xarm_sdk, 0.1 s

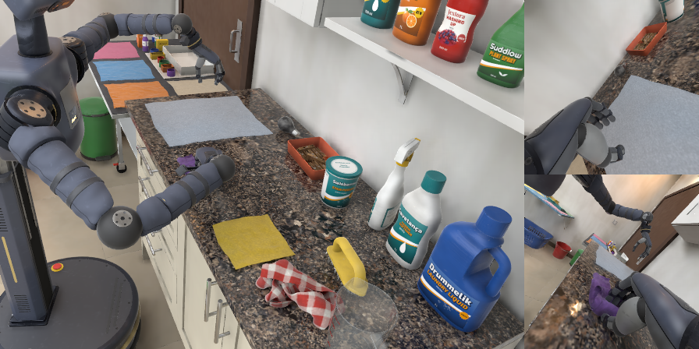R 485 -45 748, -8 42 -90, -16 89 43, 21, tips 15 27 124, 21 62 126, 4 64 125, -12 65 122, -28 68 110. L 517 397 867, 0 0 -100, -100 8 0, 45, tips 15 -17 124, 21 -76 125, 4 -77 125, -13 -77 122, -28 -78 109. Base. Camera 434 -1147 1509, 18 81 -56, 98 -13 12
right.set_servo_cartesian([484.7, -44.5, 747.9, 154.6, 0.0, -169.7])
right.set_gripper_position(189)
right.move_thumb(14.9, 26.9, 124.5)
right.move_index(21.1, 62.4, 126.1)
right.move_middle(4.0, 64.2, 125.5)
right.move_ring(-12.5, 65.1, 121.7)
right.move_little(-27.7, 68.4, 109.5)
left.set_servo_cartesian([517.2, 396.6, 866.6, 179.9, 0.2, -94.6])
left.set_gripper_position(395)
left.move_thumb(15.3, -16.9, 124.1)
left.move_index(20.8, -76.4, 125.1)
left.move_middle(4.0, -76.7, 125.1)
left.move_ring(-12.6, -76.7, 121.7)
left.move_little(-28.0, -78.3, 109.2)
base.move(0.0, 0.0, 0.0)

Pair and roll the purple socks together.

right.set_servo_cartesian([484.4, -41.7, 748.6, 150.1, 0.2, -169.6])
right.set_gripper_position(104)
right.move_thumb(14.9, 31.9, 124.5)
right.move_index(21.1, 54.9, 125.1)
right.move_middle(4.0, 59.2, 125.5)
right.move_ring(-12.5, 60.1, 121.7)
right.move_little(-27.7, 63.0, 109.5)
left.set_servo_cartesian([517.3, 396.7, 866.5, 179.9, 0.2, -94.6])
left.set_gripper_position(393)
left.move_thumb(15.3, -17.1, 124.0)
left.move_index(21.0, -76.9, 124.9)
left.move_middle(4.0, -76.8, 125.1)
left.move_ring(-12.5, -76.8, 121.4)
left.move_little(-28.4, -77.5, 109.5)
base.move(0.1, 0.0, 0.0)
